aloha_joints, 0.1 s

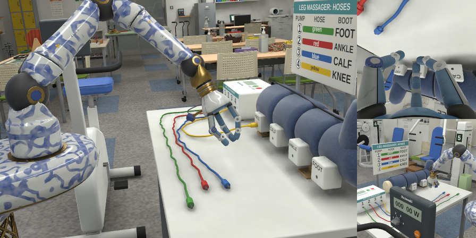R joints -18 45 -37 99 -8 24 -15, 594 -198 97, 23 -50 -84, 95 29 9, 20, tips 0 -37 147, 8 4 147, -7 3 147. Torso joints 482. Base. Camera -9 -1039 480, 43 85 -30, 88 -46 -6
[-0.316, 0.778, -0.646, 1.733, -0.135, 0.426, -0.262, 0.14, 0.000, -0.037, 0.147, 0.008, 0.004, 0.147, -0.007, 0.003, 0.147, 0.482, 0.000, 0.000, 0.000]

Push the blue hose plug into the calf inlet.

[-0.288, 0.807, -0.715, 1.746, -0.094, 0.491, -0.161, 0.14, 0.000, -0.037, 0.147, 0.007, 0.004, 0.146, -0.007, 0.004, 0.146, 0.482, 0.000, 0.000, 0.000]
